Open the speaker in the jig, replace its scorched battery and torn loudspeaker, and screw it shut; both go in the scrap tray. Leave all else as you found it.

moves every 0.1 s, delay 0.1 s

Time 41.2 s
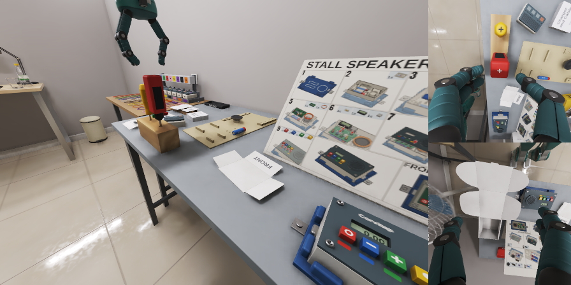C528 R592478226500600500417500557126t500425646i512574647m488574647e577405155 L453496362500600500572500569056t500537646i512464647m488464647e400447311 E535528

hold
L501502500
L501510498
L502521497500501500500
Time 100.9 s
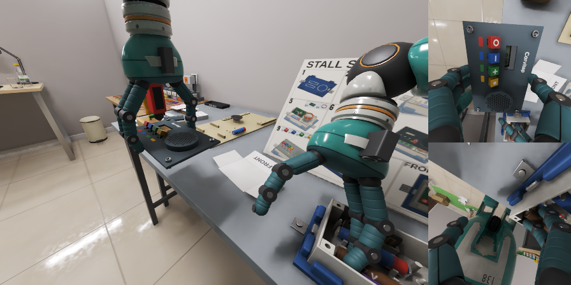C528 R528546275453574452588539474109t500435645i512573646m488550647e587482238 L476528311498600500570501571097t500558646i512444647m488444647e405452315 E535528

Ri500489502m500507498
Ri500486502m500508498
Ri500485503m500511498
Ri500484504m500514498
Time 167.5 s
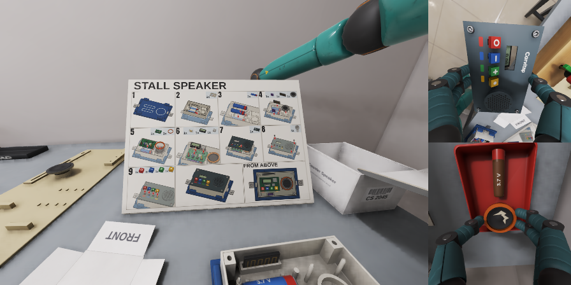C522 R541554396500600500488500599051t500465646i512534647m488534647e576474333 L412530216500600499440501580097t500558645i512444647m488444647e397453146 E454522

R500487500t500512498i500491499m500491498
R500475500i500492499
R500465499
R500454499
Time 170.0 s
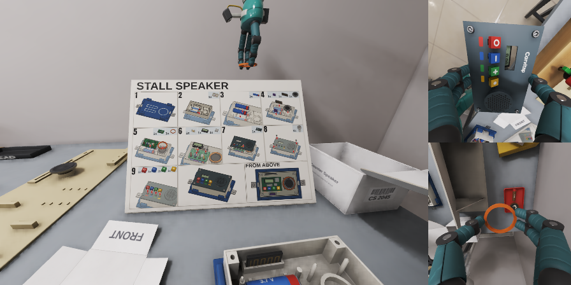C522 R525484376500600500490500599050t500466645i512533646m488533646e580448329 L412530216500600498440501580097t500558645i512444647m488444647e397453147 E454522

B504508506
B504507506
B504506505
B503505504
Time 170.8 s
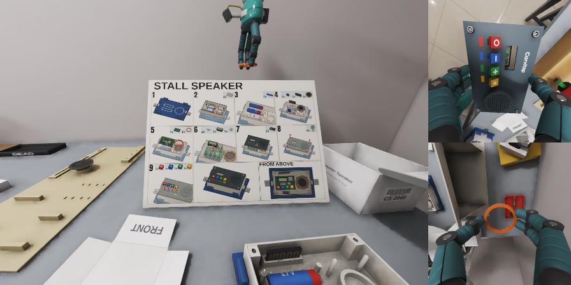C522 R525484376500600500490500599050t500466645i512533646m488533646e579448329 L412530216500600499440501580097t500558645i512444647m488444647e397453147 E454522

B500501501
B501502501
B501502502
B501502502
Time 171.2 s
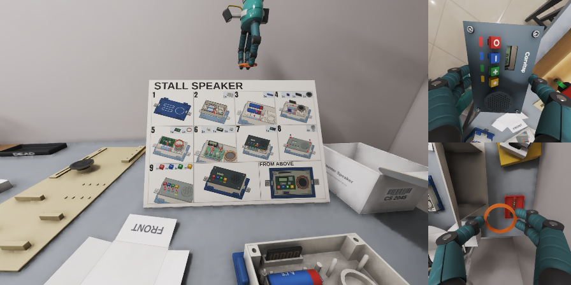C522 R525484376500600500490500599050t500466645i512533646m488533646e580448329 L412530216500600499440501580097t500558645i512444647m488444647e397453147 E454522

B501502502
B502503502
B502503502
B502503502
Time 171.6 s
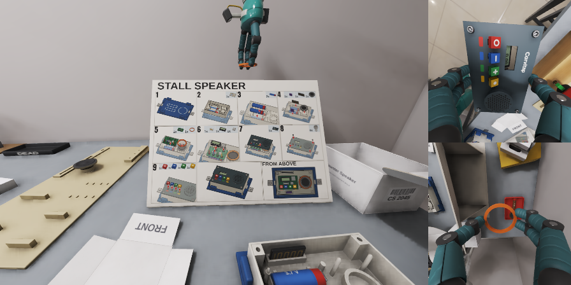C522 R525484376500600500490500599050t500466645i512533646m488533646e580448329 L412530216500600499440501580097t500558645i512444647m488444647e397453147 E454522

B502503502
B502504503
B502504503
B502504503
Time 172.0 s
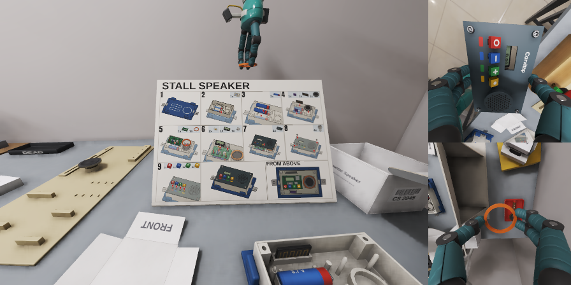C522 R525484376500600500490500599050t500466645i512533646m488533646e580447328 L412530216500600498440501580097t500558645i512444647m488444647e397453147 E454522

B502504503
B502504504
B503505504
B503505503
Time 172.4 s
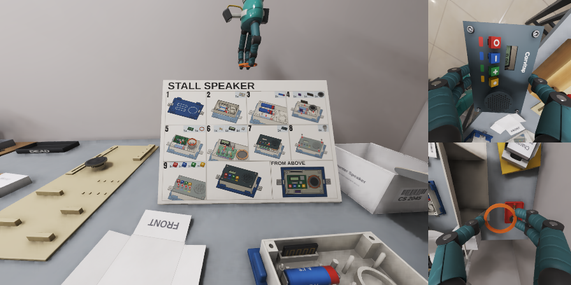C522 R525484376500600500490500599050t500466645i512533646m488533646e580448329 L412530216500600499440501580097t500558645i512444647m488444647e397453147 E454522

B503505503
B502504504
B502505504
B503505504
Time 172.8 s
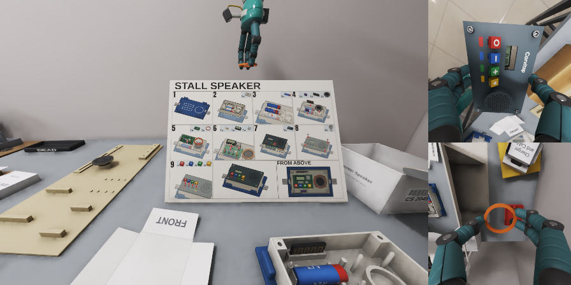C522 R525484376500600500490500599050t500466645i512533646m488533646e580447329 L412530216500600498440501580097t500558645i512444647m488444647e397453147 E454522

B503505504
B503505504
B502505503
B502504503
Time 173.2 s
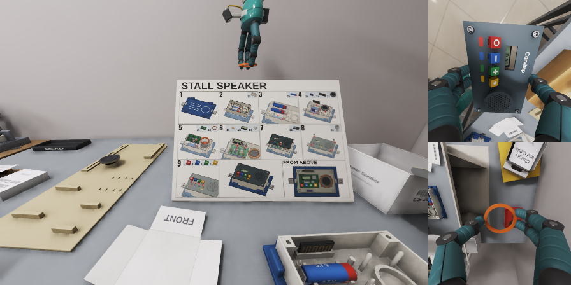C522 R525484376500600500490500599050t500466645i512533646m488533646e580447329 L412530216500600498440501580097t500558645i512444647m488444647e397453147 E454522

B503504504
B503505504
B502505503
B502504503
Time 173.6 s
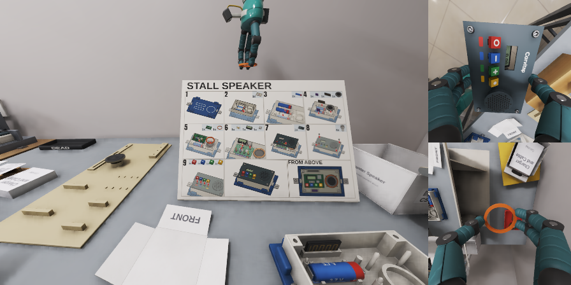C522 R525484376500600500490500599050t500466645i512533646m488533646e580447328 L412530216500600498440501580097t500558645i512444647m488444647e397453147 E454522

B502504503
B502504503
B502504503
B502503503
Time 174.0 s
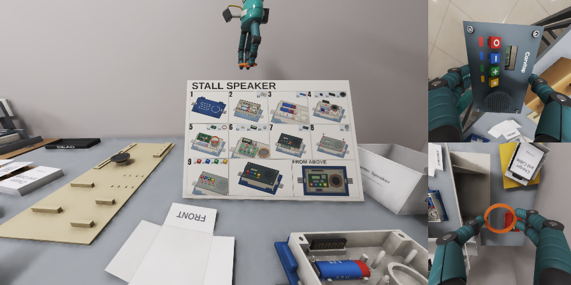C522 R525484376500600500490500599050t500466645i512533646m488533646e580447329 L412530216500600499440501580097t500558645i512444647m488444647e397453147 E454522

B502503503
B502503503
B502503502
B501503502
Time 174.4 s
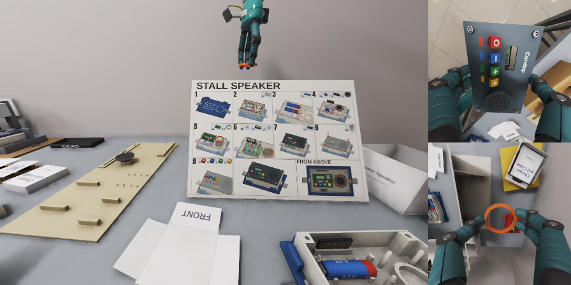C522 R525484376500600500490500599050t500466645i512533646m488533646e580447329 L412530216500600499440501580097t500558645i512444647m488444647e397453147 E454522

B501502502
B501502501
B501502501
hold
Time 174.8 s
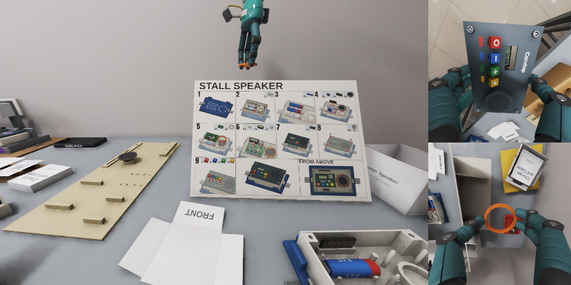C522 R525484376500600500490500599050t500466645i512533646m488533646e579448329 L412530216500600499440501580097t500558645i512444647m488444647e397453146 E454522

hold
B501500500
hold
B501501501
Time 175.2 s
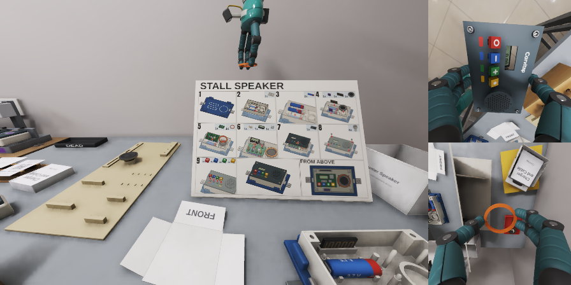C522 R525484376500600500490500599050t500466645i512533646m488533646e579448329 L412530216500600499440501580097t500558645i512444647m488444647e397453146 E454522

B501503503
B502505504
B504507505
B505508506
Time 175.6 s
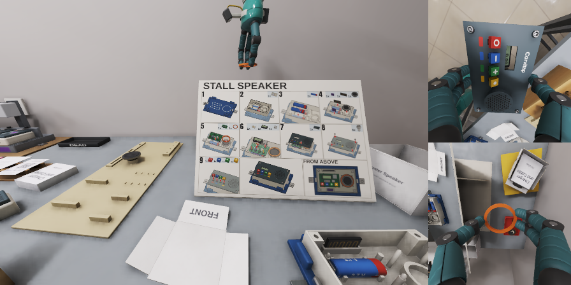C522 R525484376500600500490500599050t500466645i512533646m488533646e580448329 L412530216500600499440501580097t500558645i512444647m488444647e397453147 E454522

B504508506
B504507506
B503506505
B502504503
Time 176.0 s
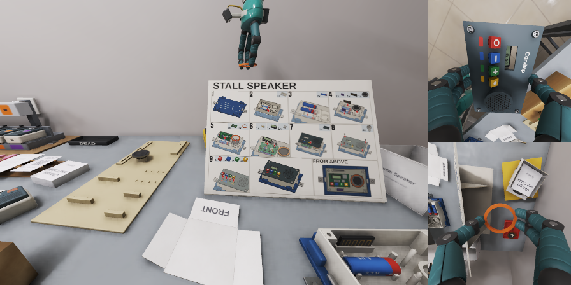C522 R525484376500600500490500599050t500466645i512533646m488533646e579448329 L412530216500600499440501580097t500558645i512444647m488444647e397453147 E454522

hold
hold
hold
B500501500
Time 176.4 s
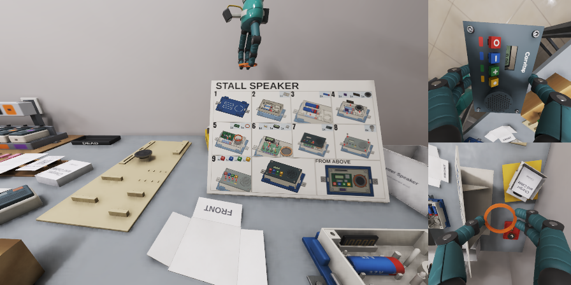C522 R525484376500600500490500599050t500466645i512533646m488533646e579448329 L412530216500600499440501580097t500558645i512444647m488444647e397453146 E454522

B501501501
B501502502
B501502502
B501502501
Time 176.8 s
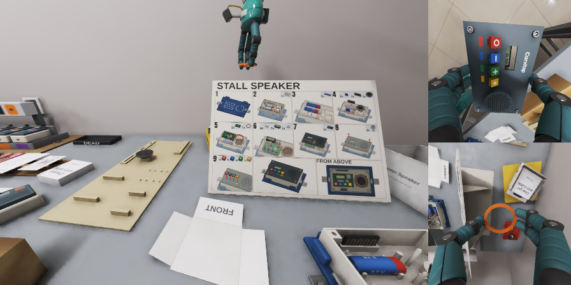C522 R525484376500600500490500599050t500466645i512533646m488533646e580447329 L412530216500600498440501580097t500558645i512444647m488444647e397453147 E454522

B501502501
B502503502
B502503503
B502503503
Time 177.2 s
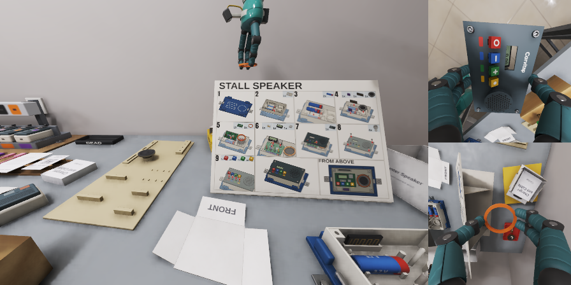C522 R525484376500600500490500599050t500466645i512533646m488533646e580448329 L412530216500600499440501580097t500558645i512444647m488444647e397453147 E454522

B502503503
B502504503
B502504503
B502504503
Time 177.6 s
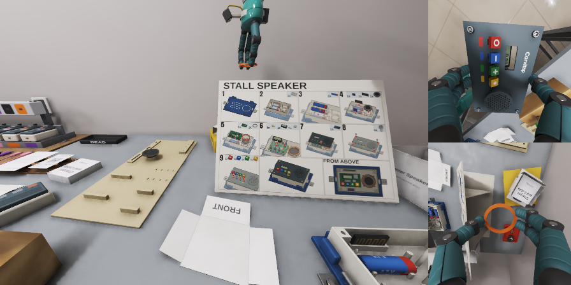C522 R525484376500600500490500599050t500466645i512533646m488533646e580447329 L412530216500600498440501580097t500558645i512444647m488444647e397453147 E454522

B502504503
B502505503
B503505503
B503505504
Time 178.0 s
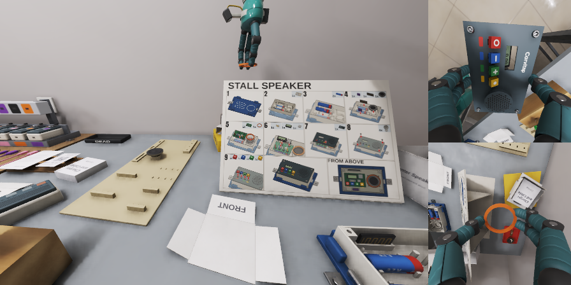C522 R525484376500600500490500599050t500466645i512533646m488533646e580448329 L412530216500600498440501580097t500558645i512444647m488444647e397453147 E454522

B503504504
B502504504
B502505504
B503505504
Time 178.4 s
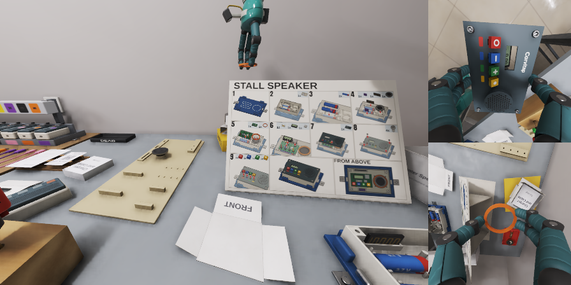C522 R525484376500600500490500599050t500466645i512533646m488533646e580447328 L412530216500600498440501580097t500558645i512444647m488444647e397453147 E454522

B503505503
B503505503
B503505504
B502505504
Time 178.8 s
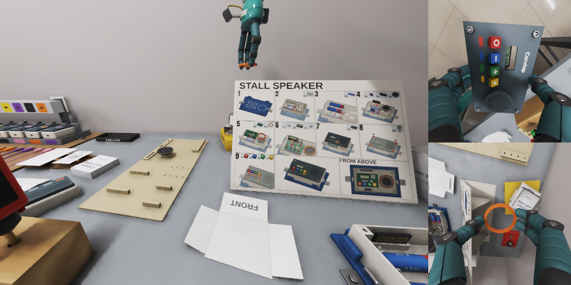C522 R525484376500600500490500599050t500466645i512533646m488533646e580447328 L412530216500600498440501580097t500558645i512444647m488444647e397453147 E454522

B502504504
B502504503
B503504503
B503505503
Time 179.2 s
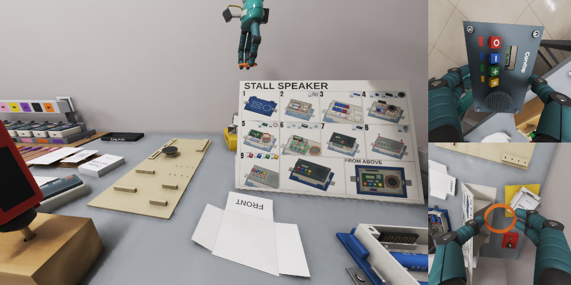C522 R525484376500600500490500599050t500466645i512533646m488533646e580448329 L412530216500600499440501580097t500558645i512444647m488444647e397453147 E454522

B502504504
B502504503
B502504503
B502504502
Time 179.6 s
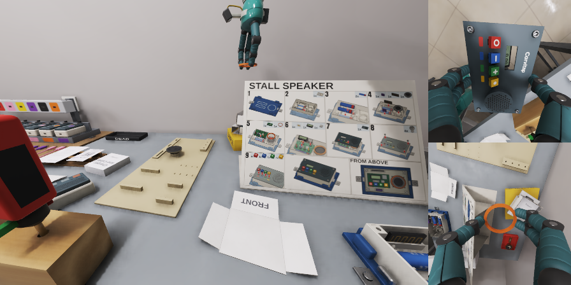C522 R525484376500600500490500599050t500466645i512533646m488533646e580448329 L412530216500600499440501580097t500558645i512444647m488444647e397453147 E454522

B502503502
R500500500 B502502502
B501502503
B501502502
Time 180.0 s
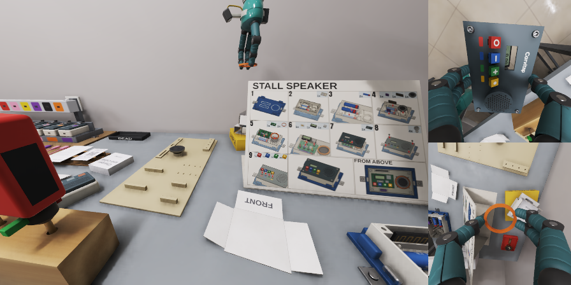C522 R525484376500600500489500599050t500466645i512533646m488533646e580448329 L412530216500600499440501580097t500558645i512444647m488444647e397453147 E454522

B501502502
B501502501
hold
B501502501
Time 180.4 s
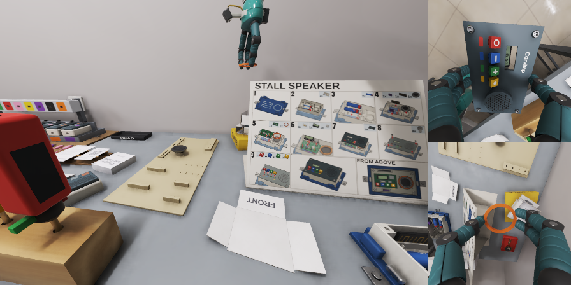C522 R525484376500600500490500599050t500466645i512533646m488533646e580447329 L412530216500600499440501580097t500558645i512444647m488444647e397453146 E454522

hold
hold
B500501501
B503506505
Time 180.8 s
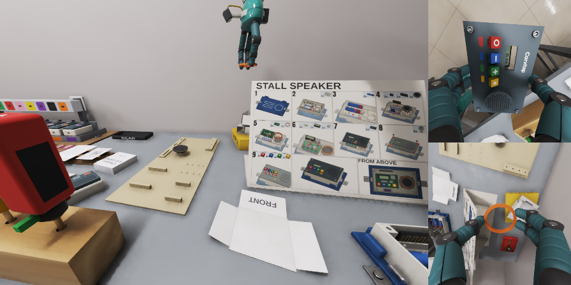C522 R525484376500600500490500599050t500466645i512533646m488533646e580448329 L412530216500600499440501580097t500558645i512444647m488444647e397453147 E454522

B507513510
B510518513
B509516512
hold
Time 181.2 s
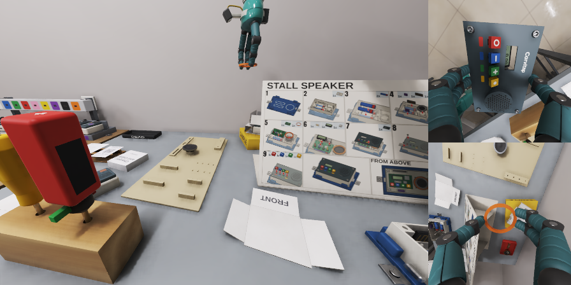C522 R525484376500600500489500599050t500466645i512533646m488533646e581448329 L412531216500600498440501580097t500558645i512444647m488444647e398453147 E454522

hold
hold
hold
hold
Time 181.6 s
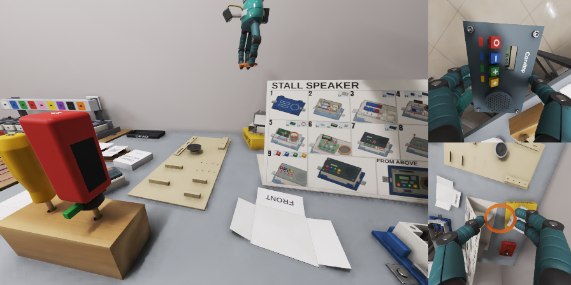C522 R525484376500600500490500599050t500466645i512533646m488533646e579448328 L412530216500600499440501580097t500558645i512444647m488444647e396453146 E454522

hold
hold
hold
Li500534497
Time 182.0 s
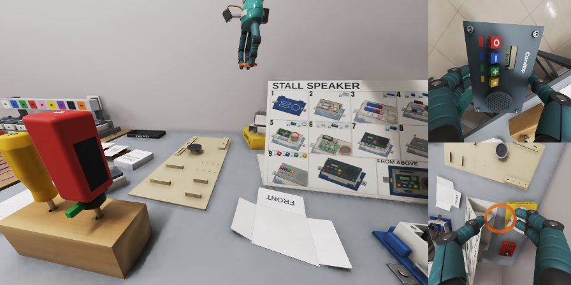C522 R525484376500600500490500599050t500466645i512533646m488533646e579448329 L412530216500600498440501580097t500558645i512444647m488444647e397453146 E454522

hold
hold
hold
R501501500
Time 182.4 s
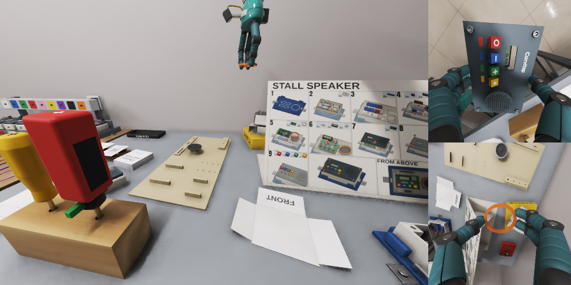C522 R525484376500600500490500599050t500466645i512533646m488533646e580448329 L412530216500600499440501580097t500558645i512444647m488444647e397453146 E454522

hold
hold
hold
R489500499500501500500
R477501499500502500500
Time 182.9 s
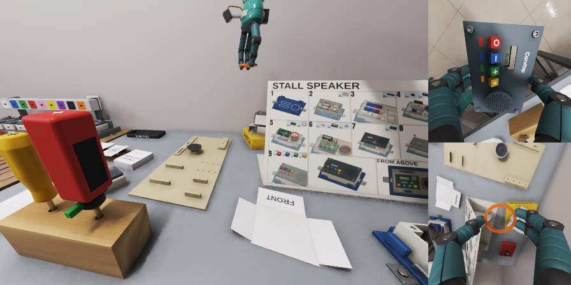C522 R525485376500600500490500599050t500466645i512533646m488533646e580448329 L412530216500600499440501580097t500558645i512444647m488444647e397453146 E454522

R463505499500503500500
R454512500500504500500
R455530500500503500500
R461546500500502500500
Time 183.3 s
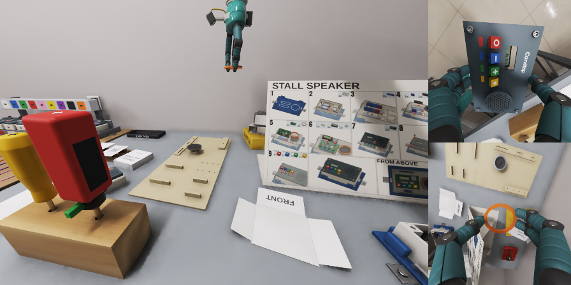C522 R511487375500600500494500600050t500466645i512533646m488533646e569449332 L412530216500600498440501580097t500558645i512444647m488444647e397453147 E454522

R469556500
R474558500
R478561500501500500500
R479560500
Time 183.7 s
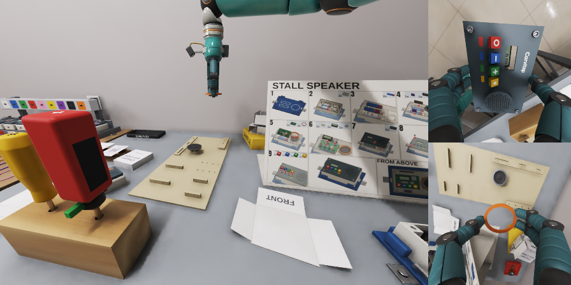C522 R496509375500600499495501600050t500466645i512533646m488533646e559458335 L412530216500600498440501580097t500558645i512444647m488444647e397453146 E454522

R481557500
R483550501500501500500
R487539500
R492525500
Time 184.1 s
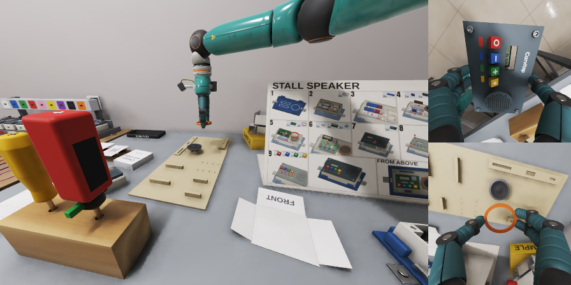C522 R488534375501600500496500600050t500466645i512533646m488533646e552469336 L412530216500600498440501580097t500558645i512444647m488444647e397453146 E454522

R496512500
hold
R500500500
hold
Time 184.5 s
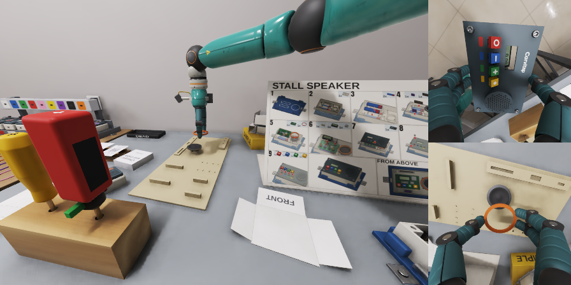C522 R486540375500600500496500600050t500466645i512533646m488533646e549473336 L412530216500600499440501580097t500558645i512444647m488444647e397453146 E454522

R499501500
R495505500
R491511499
R487517499
R485520499t500511498i500491498
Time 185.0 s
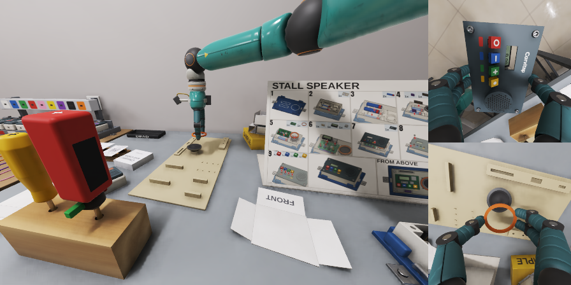C522 R484543375500600500496500600050t500466645i512533646m488533646e547474335 L412530216500600499440501580097t500558645i512444647m488444647e397453146 E454522

R489520499
R495517500501500501500
R499514500
R500510500
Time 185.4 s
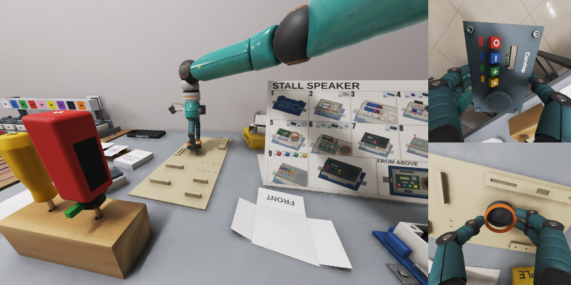C522 R479551374500600500496500600050t500466645i512533646m488533646e542479334 L412530216500600498440501580097t500558645i512444647m488444647e397453146 E454522

R500505500
hold
hold
hold
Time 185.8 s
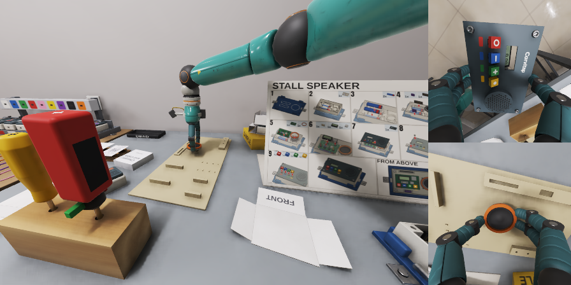C522 R479553374500600500496500600050t500466645i512533646m488533646e542480334 L412530216500600499440501580097t500558645i512444647m488444647e397453146 E454522

Rt500506499i500496499m500495499
Rt500499500i500499500m500499500
Rt500498500i500501500m500501500
Rt500498500i500503500m500503500
Rt500498500
Rt500499500
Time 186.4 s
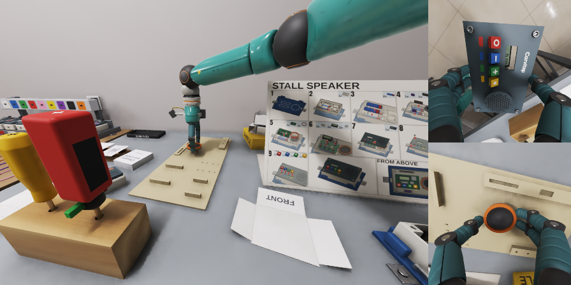C522 R479553374500600500496500600055t500463645i512535646m488535646e542480334 L412530216500600498440501580097t500558645i512444647m488444647e397453146 E454522

R500501500t500499500
hold
R500502500
R500502500
Ri500501501
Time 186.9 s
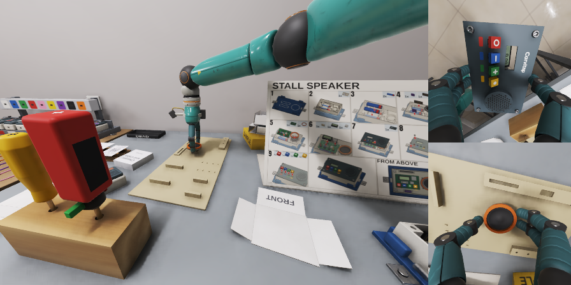C522 R479554374500600500496500600057t500463645i512536646m488536646e542480334 L412530216500600499440501580097t500558645i512444647m488444647e397453146 E454522

hold
hold
Rt500505500i500495500m500495500
hold
Rt500505500i500495500
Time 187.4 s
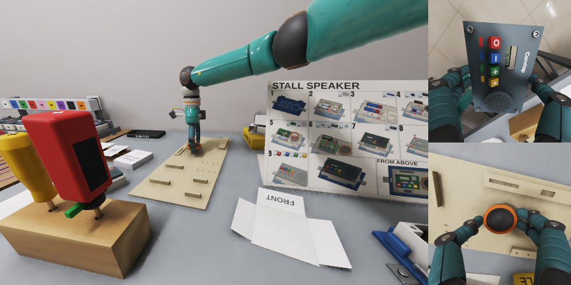C522 R479554374500600500496500600053t500464646i512535647m488535646e541481334 L412530216500600499440501580097t500558645i512444647m488444647e397453146 E454522

Rt500501500i500499500m500499500
Rt500507498i500495499m500495499
Rt500514497i500490498m500490498
Rt500518495i500487497m500487497
Rt500516496m500487498
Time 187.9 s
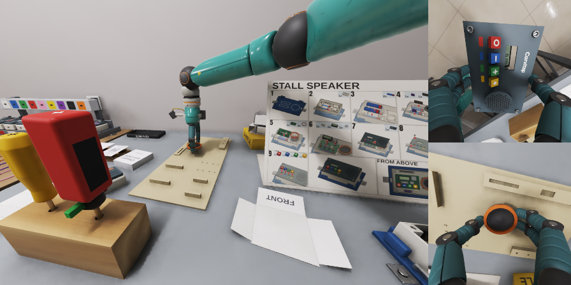C522 R479554374500600500496500600050t500467645i512533647m488534646e541481334 L412530216500600498440501580097t500558645i512444647m488444647e397453146 E454522

R500495500t500517496i500486497m500486498
R500487500
R500476500
R500466499
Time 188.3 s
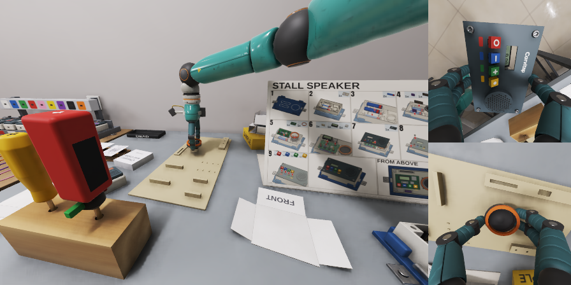C522 R479551374500600500496500600049t500467645i512533646m488533646e542479334 L412530216500600498440501580097t500558645i512444647m488444647e397453146 E454522

R497462489499497500500e505477502
R491461473499492500500
R487468458500487499500
R484477449500484499500
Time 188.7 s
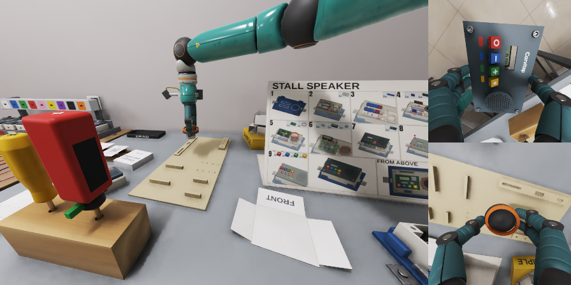C522 R477535367499600500488500599049t500467645i512533646m488533646e545471335 L412531216500600499440501580097t500558645i512444647m488444647e397453146 E454522

R484483447500484500500
R483485445499483500500
R483486446499483500500
R482486445499483500500
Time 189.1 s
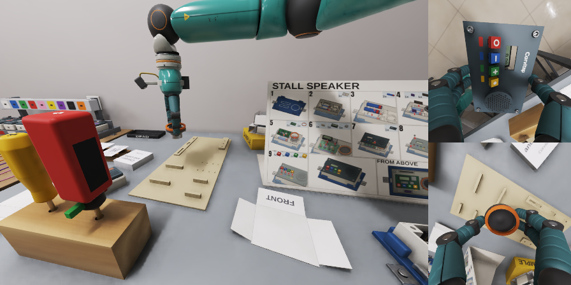C522 R470528344500600500464500593049t500467645i512533646m488533646e546466335 L412531216500600498440501580097t500558645i512444647m488444647e397453146 E454522

R484486448499484500500
R485487453500486500500
R488490462500489500500
R492493473499492500500
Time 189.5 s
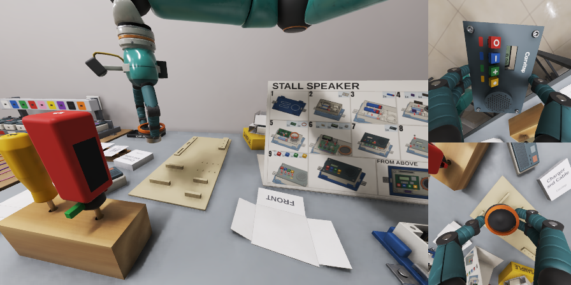C522 R464522322500600501444499583049t500467645i512533646m488533646e540464334 L412531216500600498440501580097t500558645i512444647m488444647e397453147 E454522

R496496485499495500500
R498499494
hold
R500500500
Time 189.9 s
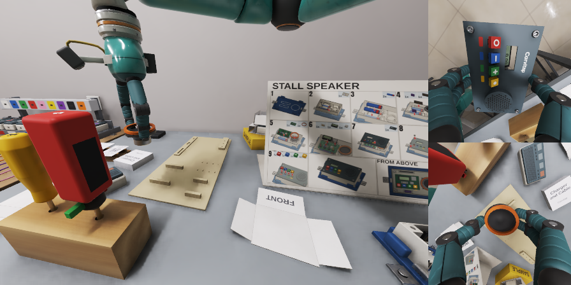C522 R462521316500600500439500579049t500467645i512533646m488533646e536463333 L412531216500600498440501580097t500558645i512444647m488444647e397453146 E454522

hold
B499499499
B498498496
B496497491
B495496487
B494495486
